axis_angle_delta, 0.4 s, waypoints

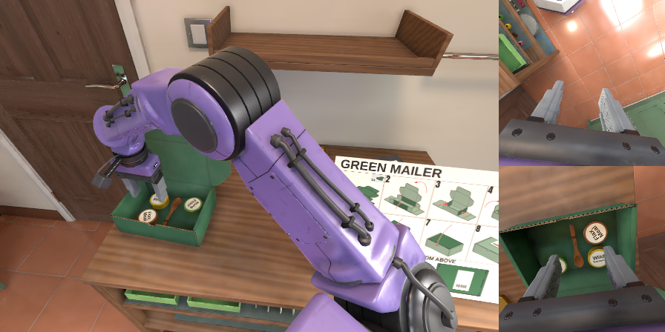R 591 -159 128, 1 -1 -100, 83 56 1, 66. L 455 279 198, 0 0 -100, 0 100 0, 56. Base. Head -44 43. Camera 110 -57 607, 53 -51 -68, -69 -72 0

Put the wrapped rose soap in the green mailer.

right position: -11.8 -10.5 -0.4; rotation: -0.90 -0.43 -0.03 2.2
left position: 0.0 -0.1 0.0; rotation: 0.54 -0.84 -0.05 0.1
base: 0.0 0.0 0.0
